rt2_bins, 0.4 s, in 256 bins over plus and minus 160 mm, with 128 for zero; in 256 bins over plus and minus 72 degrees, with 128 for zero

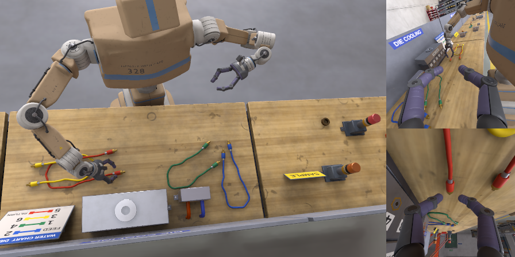R 450 -275 56, 6 50 -87, -99 12 0, 31, tips 0 -24 146, 0 23 146. L 261 253 358, 23 -94 -25, -96 -17 -24, 30, tips 0 24 146, 0 -23 147. Base. Camera 715 -168 1426, -25 23 -94, 31 94 14

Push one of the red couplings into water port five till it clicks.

0 129 131 112 128 128 129 192 128 128 128 128 128 128 128 128 128 128 128 128 192 128 128 128 128 128 128 128 128 128
